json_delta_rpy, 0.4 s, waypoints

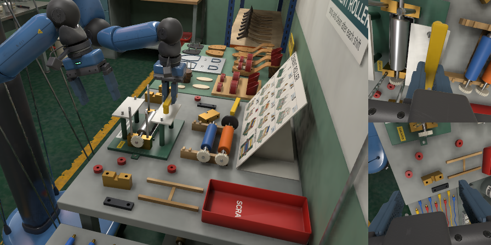R 361 -140 1083, 29 -1 -96, 96 -1 29, 92. L 504 58 1000, 0 1 -100, 100 1 0, 17. Base. Camera 745 -787 1467, -18 82 -54, 97 24 3

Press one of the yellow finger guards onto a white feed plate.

{"right": {"position": {"x": 0.2, "y": 0.3, "z": 0.3}}, "left": {"position": {"x": -9.6, "y": -16.6, "z": -1.1}, "rotation": {"roll": -0.5, "pitch": 0.1, "yaw": -0.4}, "grip": 0.07}, "base": {"forward": 0.1, "left": 0.0, "turn_left": 0.0}}
